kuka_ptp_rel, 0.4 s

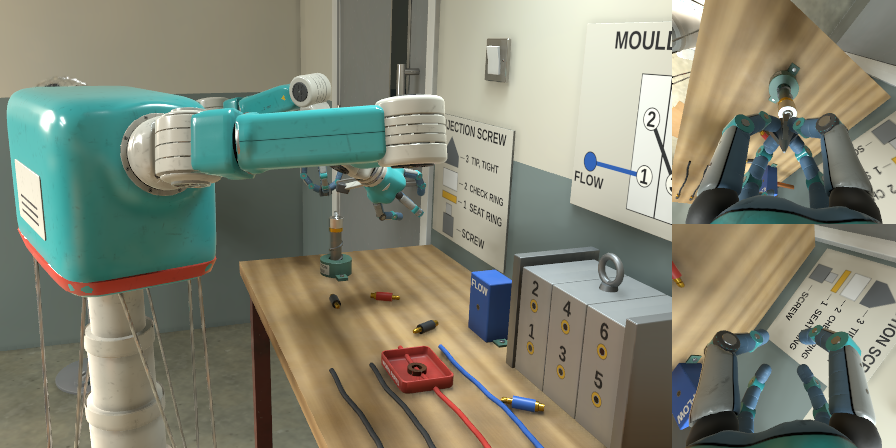R joints 81 67 -83 128 32 -65 111, 528 -204 201, 80 12 -59, 59 -29 75, 48, tips 0 -31 123, 30 0 123, 0 31 123, -31 0 123. L joints 80 25 -53 87 -103 99 132, 484 27 197, 9 -11 -99, 51 86 -5, 14, tips 0 13 120, 14 0 120, 0 -14 120, -14 0 120. Torso joints 452. Base. Camera -332 -1177 520, 55 79 -27, 82 -57 0

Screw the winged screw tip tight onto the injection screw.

R: PTP_REL {A1 -0.33, A2 0.44, A3 0.10, A4 0.30, A5 -0.63, A6 0.29, A7 0.23}
R: GRIP(48.5)
L: PTP_REL {A1 4.08, A2 -7.58, A3 -3.26, A4 -15.29, A5 1.19, A6 2.18, A7 -5.81}
L: GRIP(0.4)
